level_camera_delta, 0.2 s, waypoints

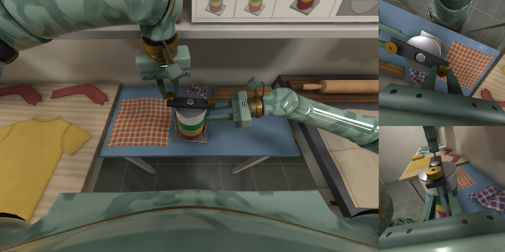R 71 358 247, -94 34 7, 7 0 100, 30. L -55 276 259, 0 100 -1, -99 0 -14, 24. Base. Camera 506, 0 88 48, 100 0 0

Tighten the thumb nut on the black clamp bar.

R500500500500500499495 L500500500500500501490 B500500500
